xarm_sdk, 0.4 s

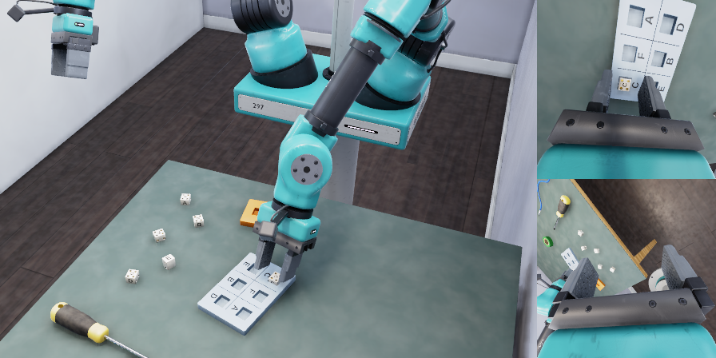R 618 -354 249, 50 9 -86, -47 -81 -36, 94. L 758 142 45, 42 -9 -90, -20 -98 0, 40. Camera 1419 416 778, -73 -32 -61, -40 92 0
right.set_servo_cartesian([617.5, -353.7, 248.6, -157.6, -21.3, -38.8])
right.set_gripper_position(850)
left.set_servo_cartesian([757.8, 141.9, 45.1, 179.8, -25.7, -11.7])
left.set_gripper_position(360)

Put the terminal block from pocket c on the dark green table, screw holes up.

right.set_servo_cartesian([617.5, -353.8, 248.6, -157.6, -21.3, -38.8])
left.set_servo_cartesian([764.6, 140.8, 32.0, 179.8, -25.8, -11.7])
